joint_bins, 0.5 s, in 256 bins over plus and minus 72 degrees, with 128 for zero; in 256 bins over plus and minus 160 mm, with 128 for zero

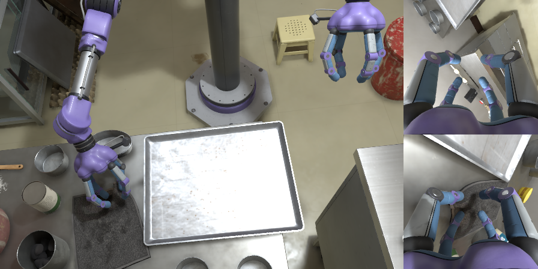R joints 39 27 38 63 -62 17, 789 -535 34, 57 15 -81, 73 -54 42, 57, tips 0 -36 179, 40 0 179, 0 40 179, -41 2 179. L joints 21 -2 109 42 -105 37, 713 202 285, 68 -18 -71, -73 -10 -68, 70, tips 0 44 179, 44 0 179, 0 -45 179, -45 0 179. Camera 1230 -235 1094, -48 1 -88, 20 97 -10

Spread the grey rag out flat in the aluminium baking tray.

126 128 130 129 128 129 50 128 136 128 122 128 128 128 122 128 135 128 128 128 128 128 128 128 128 91 128 128 128 128 128 128 128 128 128 128 128 128
